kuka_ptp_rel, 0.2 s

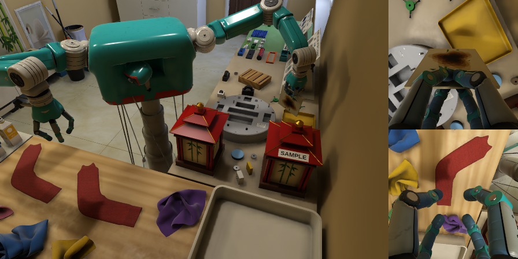R joints 83 75 -59 107 104 -101 -56, 430 -311 335, 1 0 -100, -33 95 -1, 42, tips 0 -28 123, 28 0 123, 0 27 123, -27 0 123. L joints 47 111 -64 102 -81 84 73, 278 627 214, -23 16 -96, 38 92 6, 2, tips 0 7 123, 7 0 123, 0 -9 123, -9 0 123. Torso joints 448. Base. Camera 1117 -33 872, -73 17 -66, 25 97 -2

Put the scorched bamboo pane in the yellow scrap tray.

R: PTP_REL {A1 0.00, A2 0.08, A3 0.03, A4 0.10, A5 0.04, A6 0.01, A7 0.04}
L: PTP_REL {A1 -2.12, A2 -4.03, A3 -1.15, A4 -9.92, A5 -4.31, A6 2.42, A7 8.92}
L: GRIP(0.0)
SET_base({forward 0.0, left 0.1, turn_left -0.05})
